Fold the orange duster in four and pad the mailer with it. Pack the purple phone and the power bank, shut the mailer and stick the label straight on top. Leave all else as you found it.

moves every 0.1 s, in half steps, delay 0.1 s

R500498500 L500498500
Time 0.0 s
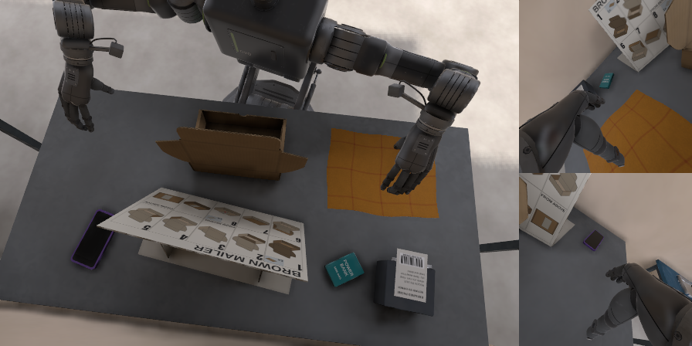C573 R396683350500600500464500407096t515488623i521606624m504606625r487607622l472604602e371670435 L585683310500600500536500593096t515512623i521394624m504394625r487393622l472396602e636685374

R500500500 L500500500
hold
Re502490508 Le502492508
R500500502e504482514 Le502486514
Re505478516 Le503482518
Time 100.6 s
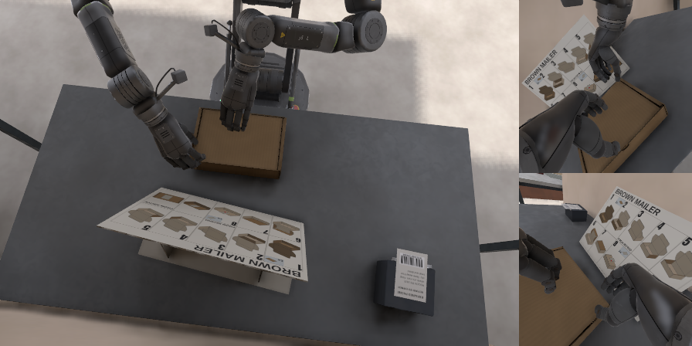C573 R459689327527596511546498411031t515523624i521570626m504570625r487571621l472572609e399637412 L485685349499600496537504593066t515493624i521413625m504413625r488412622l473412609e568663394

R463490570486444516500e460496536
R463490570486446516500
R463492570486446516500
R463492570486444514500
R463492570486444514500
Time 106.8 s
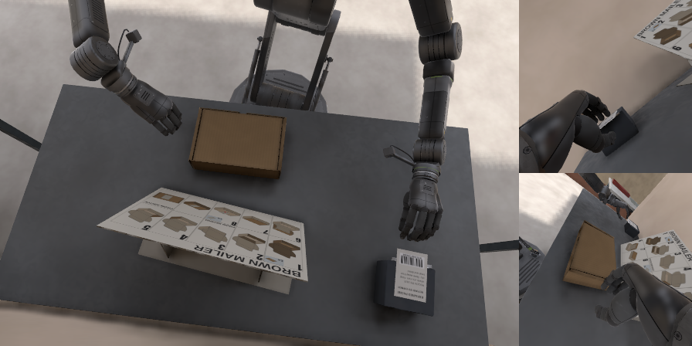C573 R440686345501600500589499455031t515523624i521570626m504570625r487571621l472572609e400635428 L599699270481555419521583551030t515476624i521431626m504431625r488430622l472428609e623678396

hold
hold
hold
hold
hold
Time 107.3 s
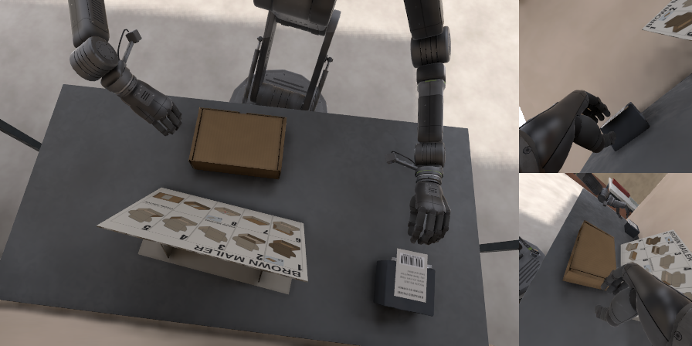C573 R440686344501600500589499455031t515523624i521570626m504570625r487571621l472572609e400635428 L600700269483553417519585550030t515476624i521431626m504431625r488430622l472428609e622679396

L496496500
hold
hold
hold
L497498486
L494498472
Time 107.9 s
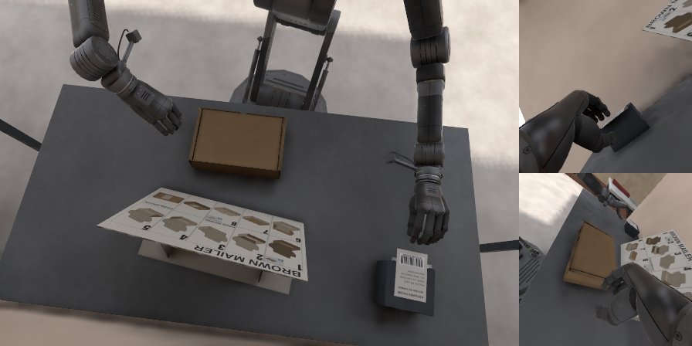C573 R440686345501600500589499455031t515523624i521570626m504570625r487571621l472572609e400635428 L600699268483553417519584550030t515476624i521431626m504431625r488430622l472428609e621679395

L493496464500502500500
L491498465t500497500i500504500m500502500r500503500l500503500
L492498467t500495500i500506500m500504500r500505500l500505500
L491498469i500506500m500504500r500505500l500505500
L493498477t500496500i500506500m500504500r500505500l500505500
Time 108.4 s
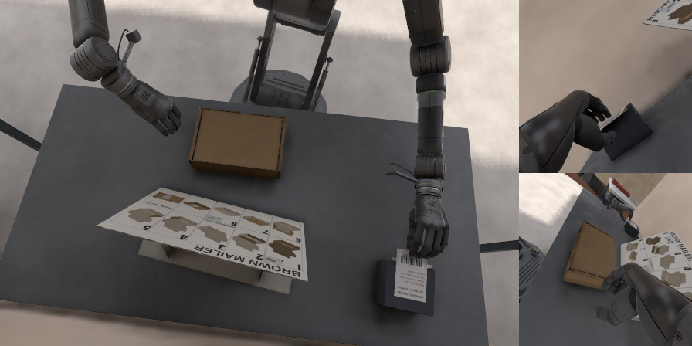C573 R440686344501600500589499455031t515523624i521570626m504570625r487571621l472572609e400635428 L598700259482553417520584550022t515472624i521436626m504434625r488435622l472432609e618676385

L496496482t500496500i500506500m500504500r500505500l500505500
Lt500496500i500506500m500504500r500505500l500505500
Lt500496500i500506499m500504500r500505500l500505500
Lt500496500i500506499m500504500r500505500l500506500
Lt500496500i500506500m500504500r500505500l500506500
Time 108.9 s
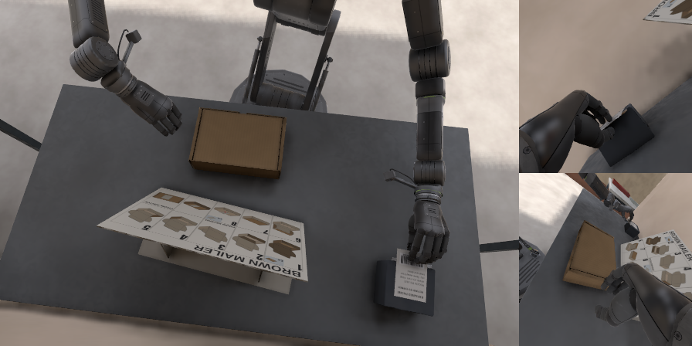C573 R440686344501600500589499455031t515523624i521570626m504570625r487571621l472572609e400635428 L597699257482553417520584550009t515466624i521444625m504440625r488442622l472440609e617675382

Lt500496500i499500500m500504500r500505500l500506500
Lt500496500i500499499m500505500r500505500l501505500
Lt500495500i500499499m500505500
Lt500499500m500505500
Lt500497499i500502500m500500499r500501500l500501500
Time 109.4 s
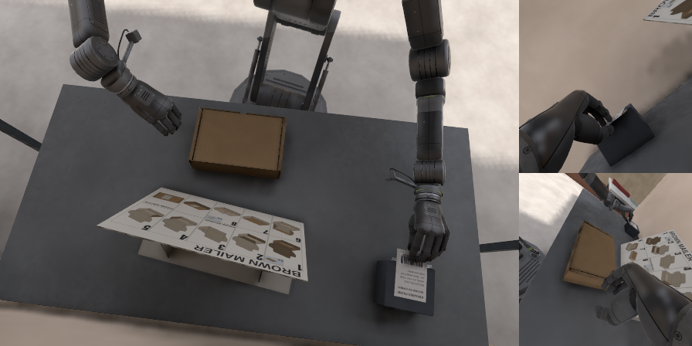C573 R440686344501600500589499455031t515523624i521570626m504570625r487571621l472572609e400635428 L597699257482553417520585550003t515463625i521444625m504446626r488449622l473447609e617675383

Lt500492497i500504499m500501499
Lt501488496i499506498m500502498
Lm501503498r500502499
Li499507497m501504498r500503499
Lr500503498e490508502
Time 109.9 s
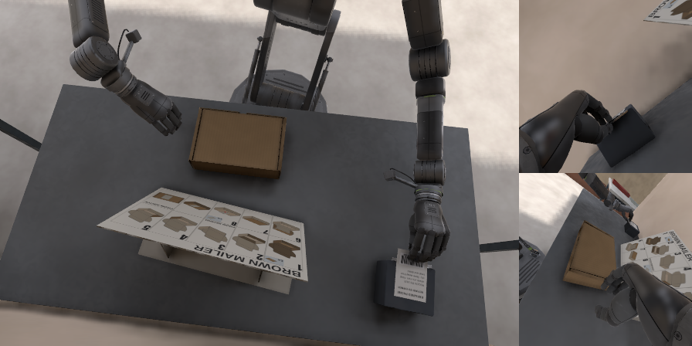C573 R440686345501600500589499455031t515523624i521570626m504570625r487571621l472572609e400635428 L597699257482553417520585549000t515459624i521445625m504445625r487449622l473448609e617675383

hold
L500502500i500506498e482512503
Lr501502499e480512503
R512496493 L498494501
R532494477 L498476501
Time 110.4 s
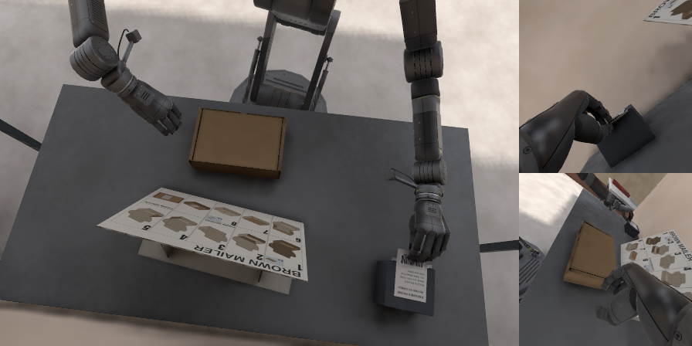C573 R441686344501600500589499455031t515523624i521570626m504570625r487571621l472572609e400636427 L597699257482553417520585549000t515459624i521445625m504446625r488449621l473448609e613678383

R549494467 L500462500
R554492463 L501454502
R555492465 L501448504r500499500
R557492464 L500442504t501494498
R545496472 L499438503
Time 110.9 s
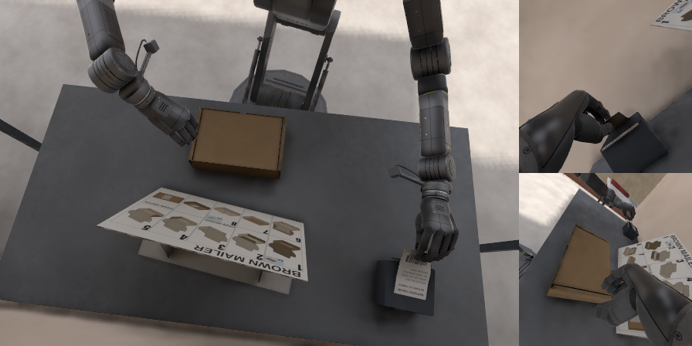C573 R454684335501600500589499455031t515523624i521570626m504570625r487571621l472572609e406637416 L597688257482553417520584550000t515458623i521446625m504447624r488450621l473448609e620675384

L497438503
R504498499 L482444515r500499500
R499498503 L455456534500498500500
L431468549501496502500
L417478557501496502500
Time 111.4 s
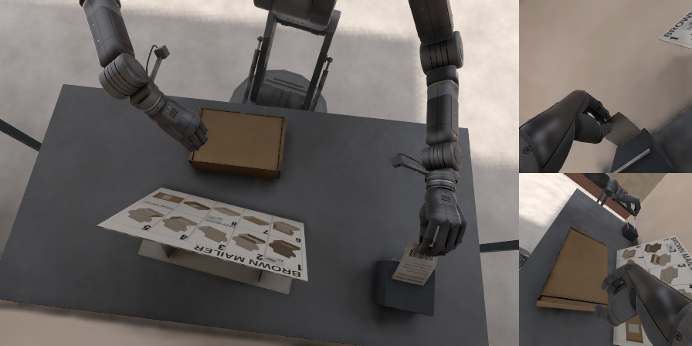C573 R458684333501600500589499455031t515523624i521570626m504570625r487571621l472572609e408637414 L592677260483553417519584550000t515458623i521446625m504447624r488449621l473448609e624673387

L414486560500496500500
L414488562500496500500
L414490562502496499500
L414492562e455532534
L414492562502498499500
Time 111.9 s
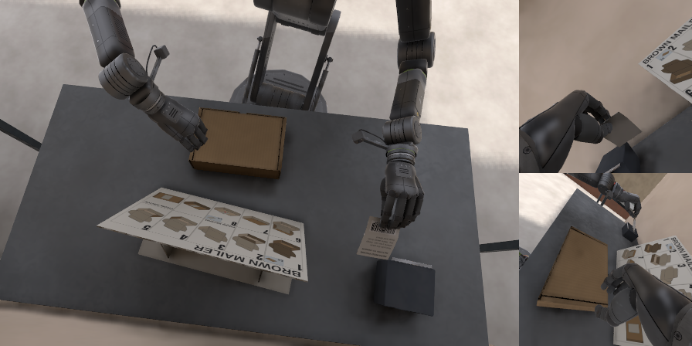C573 R457684333501600500589499455031t515523624i521570626m504570625r487571621l472572609e408637414 L568674276486555417517584552000t515458623i521446625m504447624r488449621l473448609e612685398

L413492564
L415494564503498501500
L415496564
L417494563502500499500e442520534
L417494563504500499500e460512525
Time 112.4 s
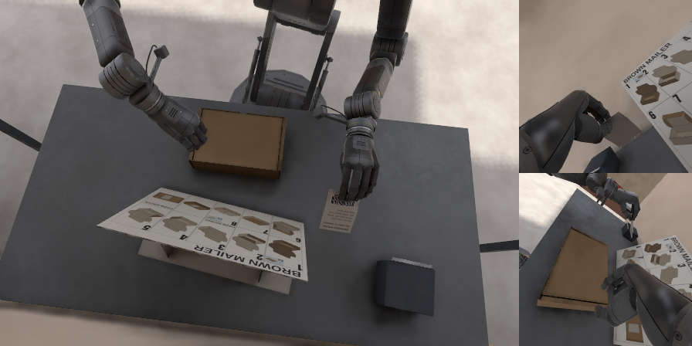C573 R457684333501600500589499455031t515523624i521570626m504570625r487571621l472572609e408637414 L548673291487556418516583554000t515458623i521446625m504447624r488449621l473448609e598691406

L417496565e476506515
L417498565502500499500e485504506
L417498565e490502497
L417498565500500500500e489500487
L419498564t502494498i500506498r500499500e489498481
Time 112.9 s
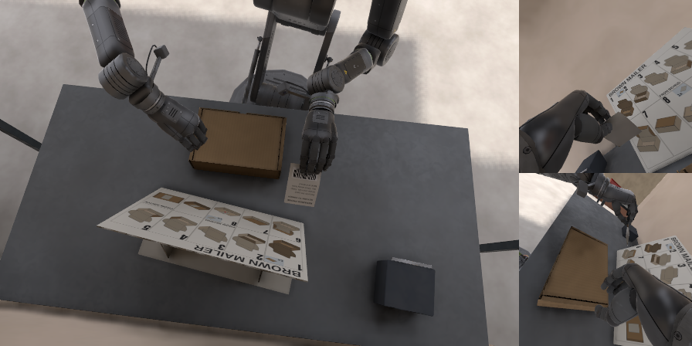C573 R457684333501600500589499455031t515523624i521570626m504570625r487571621l472572609e408638414 L527672306488557419517582555000t515458623i521446625m504447624r488449621l473448609e591693409

L418500567500498500500e483498472
L420502566498498501500e479498465
L418502567e473496461
L420504566497498503500e459498475
L421506568497498503500e443502502
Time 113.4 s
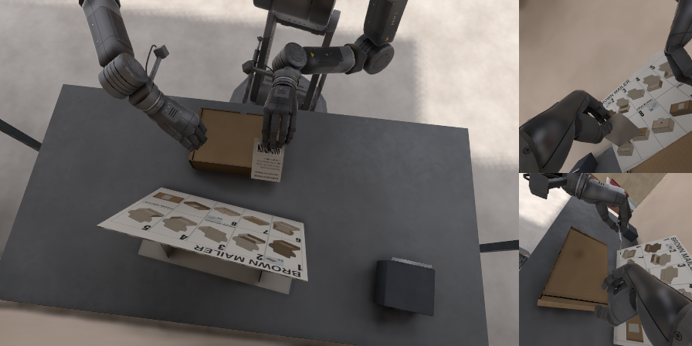C573 R457684333501600500589499455031t515523624i521570626m504570625r487571621l472572609e408637414 L503673324489556418515583554000t515458623i522446625m505446624r488448621l473448609e584692401

L421508568497498503500e433506525
L421508568497498503500e429504533
L439508555497498503500
L470504528
L494500507
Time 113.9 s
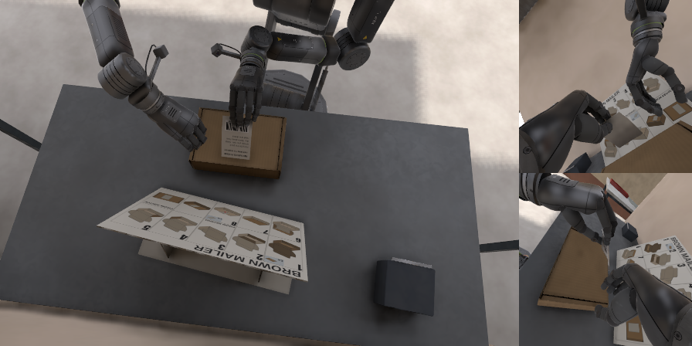C573 R457684333501600500589499455031t515523624i521570626m504570625r487571621l472572609e408637414 L487675338489553416512585552000t515458623i522446625m505446624r488448621l473448609e570693407

L504498499
hold
hold
hold
R500498500 L504500500
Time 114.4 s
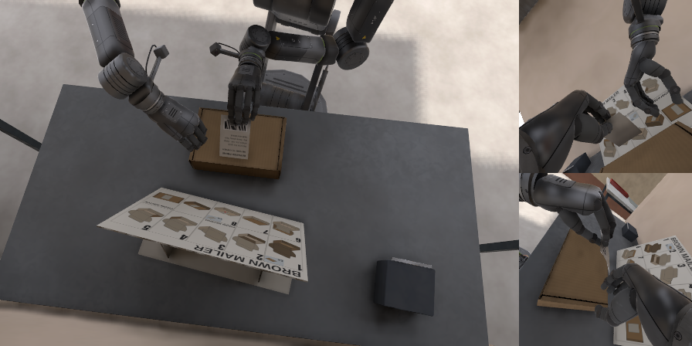C573 R457684333501600500589499455031t515523624i521570626m504570625r487571621l472572609e408637413 L487675338489553416512585552000t515458623i522446625m505446624r488448621l473448609e570693407

hold
L506500500
hold
hold
hold
R506500500 L503510501
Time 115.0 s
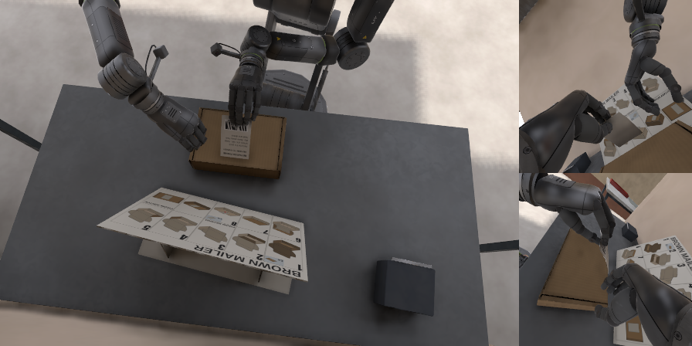C573 R457684333501600500589499455031t515523624i521570626m504570625r487571621l472572609e408637413 L487675338489553416512585552000t515458623i522446625m505446624r488448621l473448609e570693407

R513502500 L503520501
R519504499 L502526506
R519504499 L504524511
R519504499 L504522518
R518504497 L505522519t503495499m500503499r500499500
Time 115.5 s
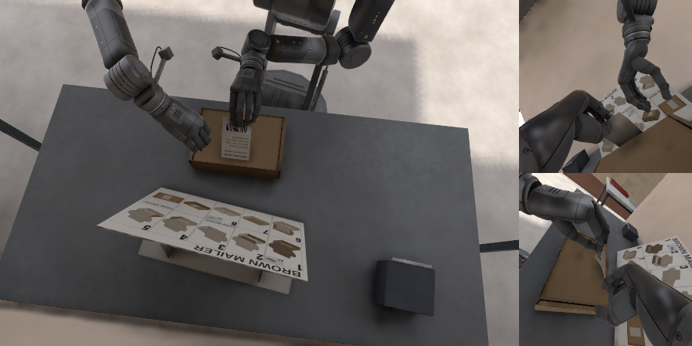C573 R460686333501600500589499455031t515523624i521570626m504570625r487571621l472572609e409638412 L487681340489553416512585552000t515458623i522446625m505446624r488448621l473448609e572694409

R518504497e504496492 L503520520
R518502497 L505520519
R518502497 L505520519t502493498i499506498m500503499l500501500
R519504499 L506522517
R517504500 L504522516
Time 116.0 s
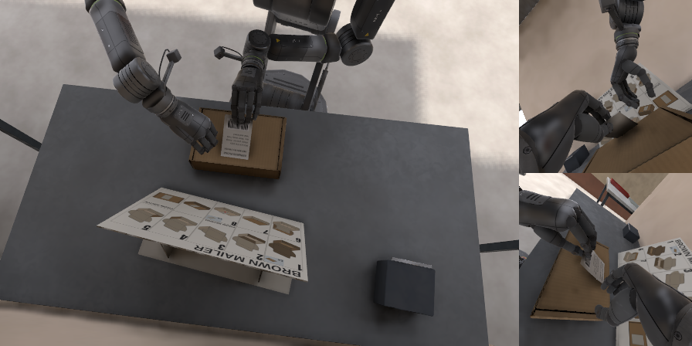C573 R464687332501600500589499455031t515523624i521570626m504570625r487571621l472572609e410638411 L488686344489553416512585552000t516458624i521447625m504447625r488447621l472448609e574694411

R518502497 L503522514
R518502497 L505524513
R516504498 L504524511
R511502500 L503516507
R506500500
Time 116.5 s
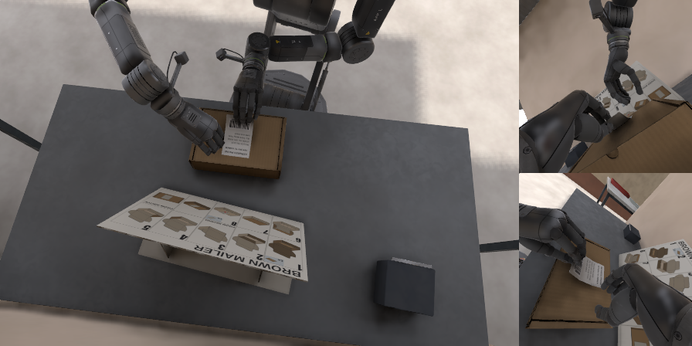C573 R468688332501600500589499455031t515523624i521570626m504570625r487571621l472572609e411639409 L488693348489553416512585552000t516458624i521447625m504447625r488447621l473449609e575694413

hold
R502498499
hold
R514502497
R538508492
R556514490
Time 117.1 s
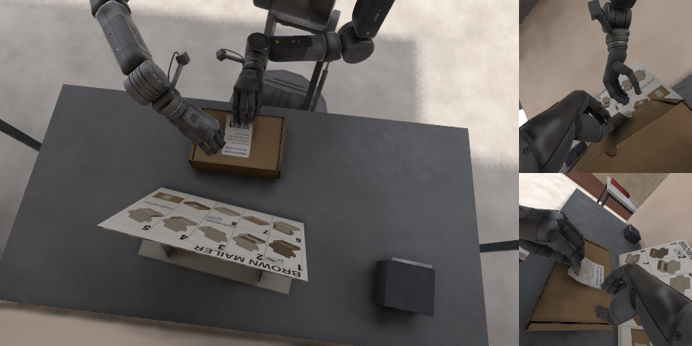C573 R470689331501600500589499455031t515523624i521570626m504570625r487571621l472572609e413640408 L488693348489553416512585552000t516458624i521447625m504447625r488447621l473449609e575694413

R564514489
R562516490
R560518488
R548518491
R528516496
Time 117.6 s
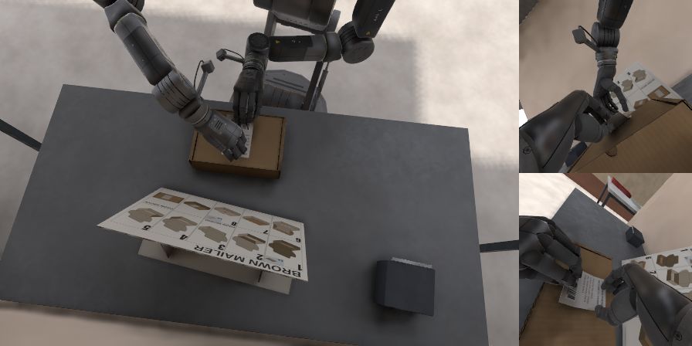C573 R484693329501600500589499455031t515523624i521570626m504570625r487571621l472572609e420643401 L488693348489553416512585552000t516458624i521447625m504447625r488447621l473449609e575694413

R510516498
R503518501500502500500 Lt501493497m500504498r500499500l500501500
R501514502
hold
Lt500496499i500503499m500502499
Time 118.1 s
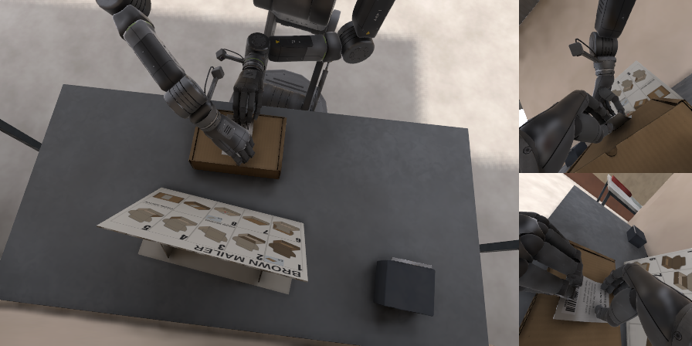C573 R487696328501600500589499454032t515523624i521570626m504570625r487571621l472572609e421645401 L488693348489553416512585552000t516459624i521447625m504448625r488446621l472450609e575694413

Rt500500501 Lt500499500i500499500m500499500r500501500l500499500
Ri500501500 Lt500501500r500499500l500498500
Lt500502500i500498500m500498500r500498500l500497500
Lt500503500i500498500m500497500r500497500l500497500
Rm501500500 Lt500503500i500497500m500496500r500497500l500497500
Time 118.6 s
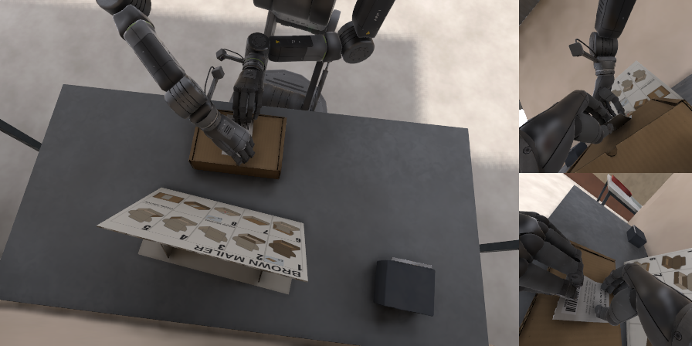C573 R487696328501600500589499454031t515524625i521570625m504570625r487571621l472572609e421645401 L488693348489553416512585552000t516461624i521445625m504446625r488445621l472448609e575694413

Lt500510500i500491500m500491500r500491501l500490500
L502498499t499512500i500491500m500491500r500491501l499488500
Ri501501500 Lt499512500m500493501l500489500
Lt498508500l500493500
Rt500499500
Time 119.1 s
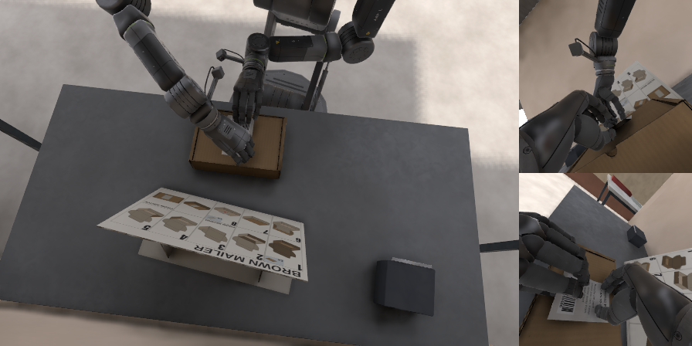C573 R487696328501600500589499454031t515524625i521571625m505570625r487571621l472572609e421645401 L488693347489553416512585552023t516474624i521435625m504435625r488435622l472434609e575694413

Rm499501501
Ri499499500 Lt498501500
Lt498499500
hold
Lt498498500
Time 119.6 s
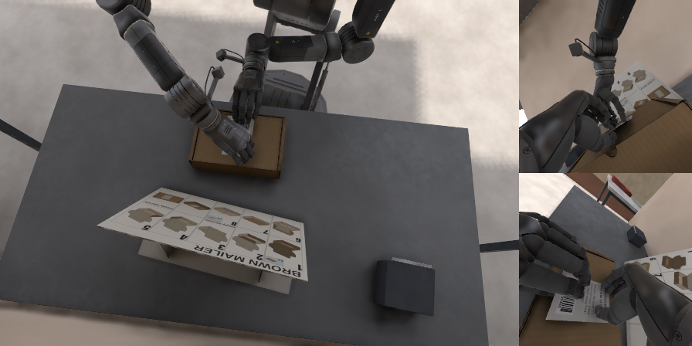C573 R487696328501600500589499454032t515523624i521570625m504570625r487571621l472572609e421645401 L488693347489553416512585552026t516476624i521435625m504435626r488435622l472432609e575694413

Lt498498500
Lt500497500
L501500504
L502500510t501498500
Rm500502501 L504498518
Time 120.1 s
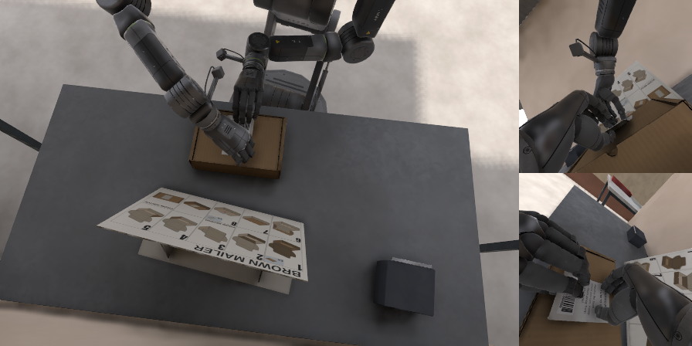C573 R487696328501600499589499454031t515523624i521570625m504570625r487571621l472572609e421645401 L489693348489553416512585552023t514473624i521435625m504435626r488435622l472432609e575694413

Rt501499500 L504498522
L507498523
L507498523
L520498514
Rm500503501 L539498496499500503500
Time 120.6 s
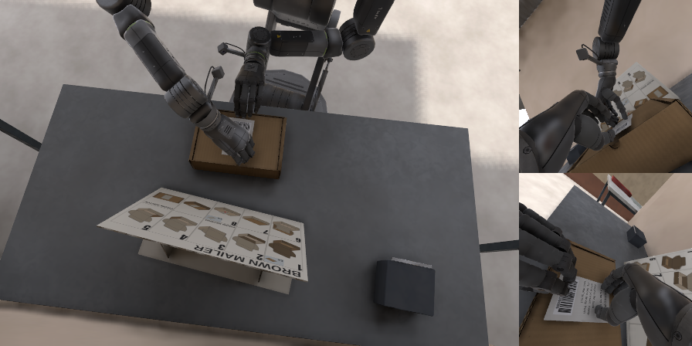C573 R487696328501600499589499454032t515523624i521570625m504570625r487571621l472572609e421645401 L490692354489553416511585552022t515472624i521435625m504435626r488435622l472432609e578694417

L554496480499498503500
L562494473501498504500
L564494472501496504500e556496483
Re499496498 L562494473500496504500
L551500477
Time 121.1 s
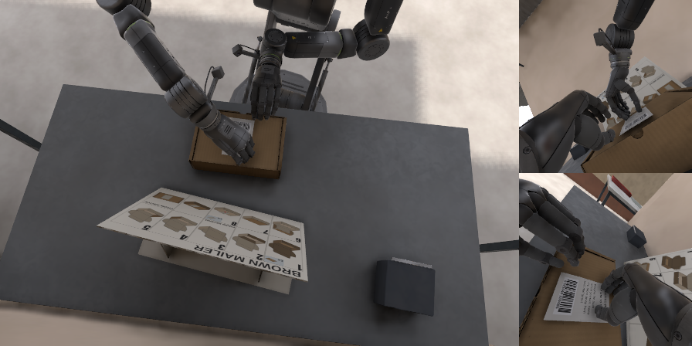C573 R487696328501600499589499454031t515523624i521570625m504570625r487571621l472572609e421645401 L502692350489553416509585552022t515472624i521435625m504435626r488435622l472432609e588694415

Ri501501500 L532508484501498502500
Rt501500500 L516516492
L506520498
L500516500
Rm501503501 L500508500
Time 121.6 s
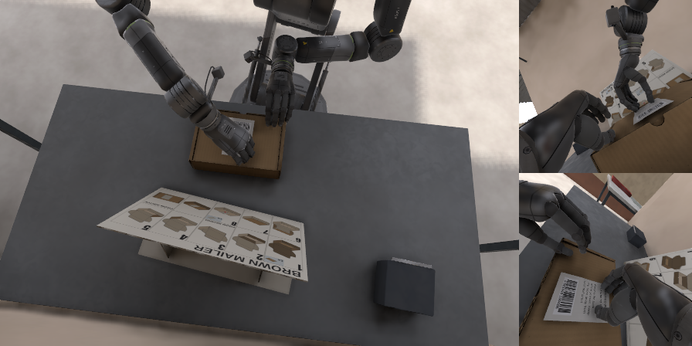C573 R487696328501600499589499454032t515523624i522571625m504570625r487571621l472572609e421644401 L510694347489553416507585553021t515471624i521435625m504435626r488435622l472432609e595693414

Ri499500500
Lt501504501
Rm500503501 Lt501505501
R499506498t501498500i500502500m500506501r500502500l500502500 Lt501506501
R499506485t501497500 Lt501506501
R498506477501498502500l500502500 Lt500507501
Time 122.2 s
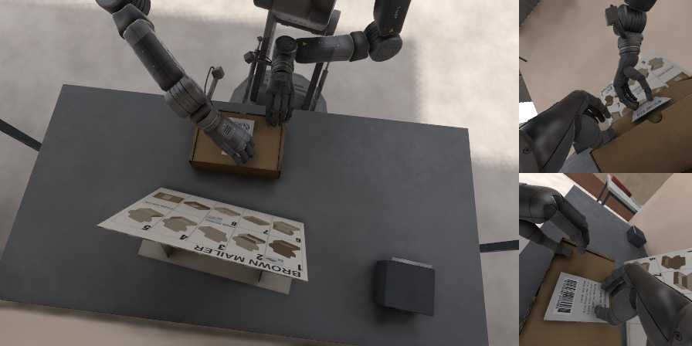C573 R487697328501600499589499454033t516523624i521571625m505571625r487572621l472573609e421644401 L510695347489553416507585553019t515469624i521435625m504435626r488435622l472432609e595693414

R498506494i500502500m499505501
R502506523t499499500 Lt500508501
R503506542 Lt500508501
R507506553502498499500t499503500i500498500m501499500 Lt500508501
R508508555t500509498i500495499m502495499 Lt500509501
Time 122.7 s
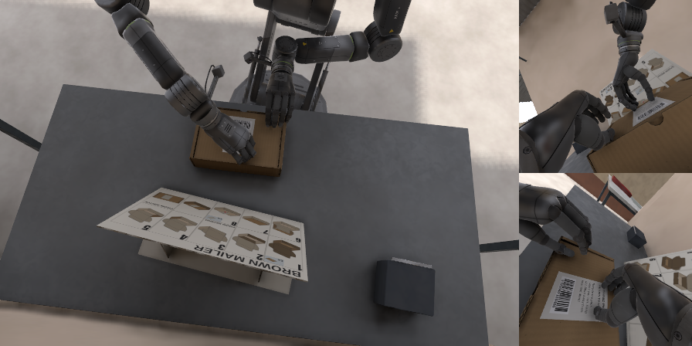C573 R487696331500600498589499454039t516521624i521573625m502578626r487572621l472575609e419644403 L510694347489553416507585553019t515469624i521435625m504435626r488435622l472432609e595693414

R510508556t500516497i500492499m502492499
R511508553t500516496i500492498m502491498
R509506554t500509498i500496499 Lt500510502
R509506554t499487503i500507502m501500501e481498522
R509504552i500510503 Lt500511502
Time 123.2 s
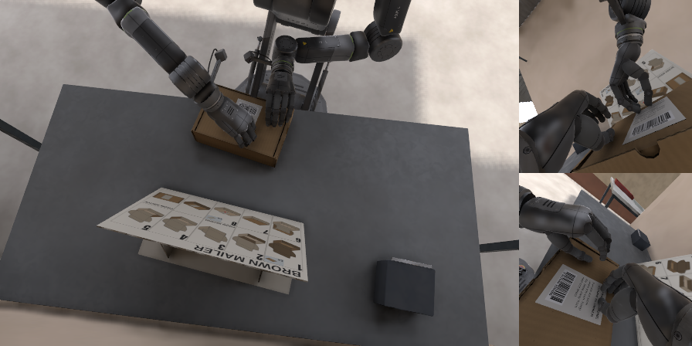C573 R488697343501600498589499454018t516534622i521565624m502570624r487573621l472575609e414645410 L510694347489553416506585553020t515470624i521435625m504435626r488435622l472432609e595693414

R497506537i500511502m502502502 Lt501511502
R488508526t499491502i500509501m502501501 Lt501512502
R478508517t499492501
R477510513i500499500m503496499
R479510495t500495500i500496499m504492498 Lt501513502
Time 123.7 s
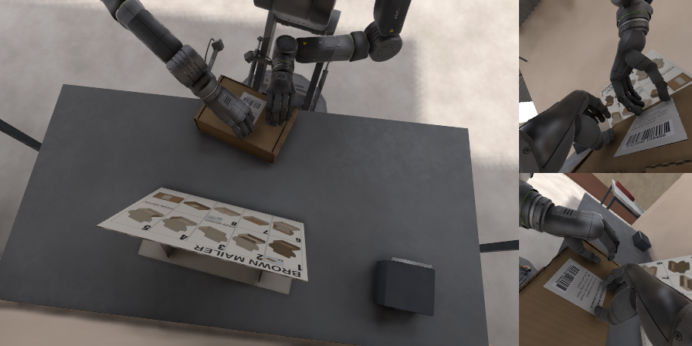C573 R486696347501600498589498454042t515521625i521577626m502580627r487573621l472575609e411644413 L510694347489553416506585553020t515470624i521435625m504435626r488435622l472432609e595693414

R485510476t500499500m504490498 Lt500513502
R490508461t499504499i500497499m501498499
R489508453t497510498i500496499m499502499 Lt500513502
R491508452t497515497i500494499m498501499 Lt500514502
R491506454t498514498
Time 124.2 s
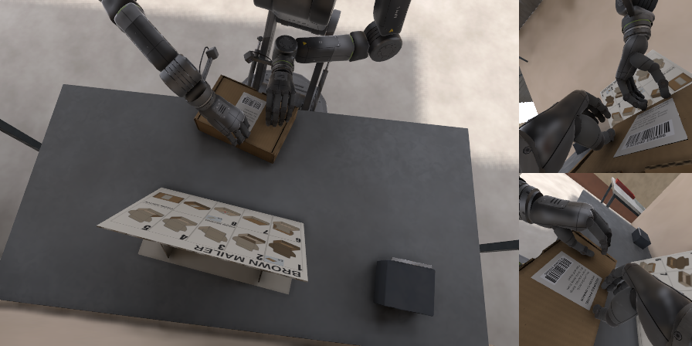C573 R483697340500600500589500455029t518527623i521569624m505573624r487573621l472575609e414644409 L510694347489553416506585552020t515470624i521435625m504435626r488435622l472432609e595693414

R493506453t498508499i500497500
R493504453t499500501i500500501 Lt500514502
R493502453t498487502i500506501m500500501 Lt500515502
R495498457i500506501
R497498474
